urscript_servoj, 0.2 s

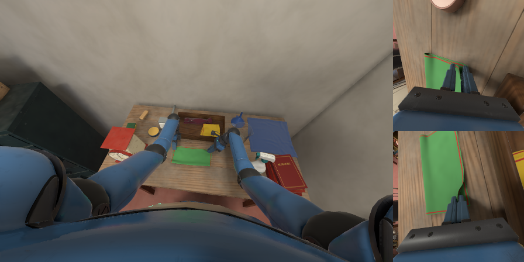R joints -6 24 53 37 -88 96, 511 -37 27, -21 58 -79, 96 0 -26, 5. L joints 0 33 42 0 -100 -90, 512 215 25, -43 0 -91, 91 0 -43, 17. Torso joints 825. Base. Camera 101 9 879, 55 7 -83, 12 -99 0
servoj([-0.1024, 0.4189, 0.9168, 0.6409, -1.5375, 1.6702]) # right
rq_move(242) # right
servoj([-0.0025, 0.5802, 0.7276, -0.0021, -1.7468, -1.5683]) # left
rq_move(208) # left
set_torso([0.825])
set_base([0.000, 0.000, 0.0000])

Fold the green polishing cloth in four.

servoj([-0.1027, 0.4239, 0.9153, 0.6377, -1.5389, 1.6708]) # right
rq_move(184) # right
servoj([-0.0020, 0.5903, 0.7149, -0.0030, -1.7447, -1.5694]) # left
rq_move(179) # left
set_base([0.000, 0.000, -0.0001])
